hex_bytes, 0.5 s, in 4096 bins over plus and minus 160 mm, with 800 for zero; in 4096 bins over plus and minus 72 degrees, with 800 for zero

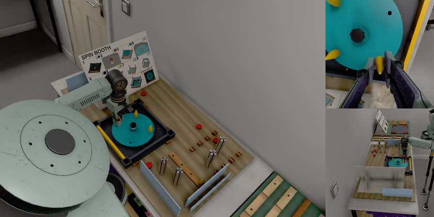R -121 912 739, 0 100 0, -64 0 -77, 18. Base. Camera 1023, 7 74 67, 100 -9 0

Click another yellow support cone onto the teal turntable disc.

72481A8AA800800800EC8800800800
